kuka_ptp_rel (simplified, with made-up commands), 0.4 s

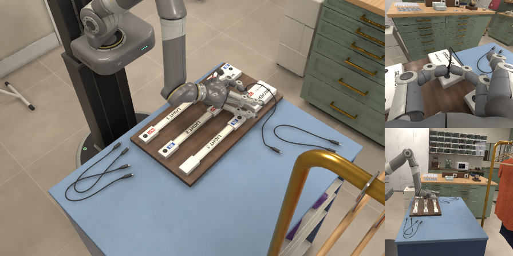R joints -16 44 -19 128 89 94 -103, 580 218 950, 45 84 -31, 88 -47 1, 4, tips 0 -15 157, 30 94 176, 0 12 162, -30 94 176. Torso joints 768. Base. Camera 1172 -621 1988, -46 43 -77, 72 70 -3

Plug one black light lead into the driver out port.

PTP_REL {A1 0.24, A2 0.90, A3 0.36, A4 -0.30, A5 0.28, A6 0.42, A7 -0.96}
GRIP(0.0)
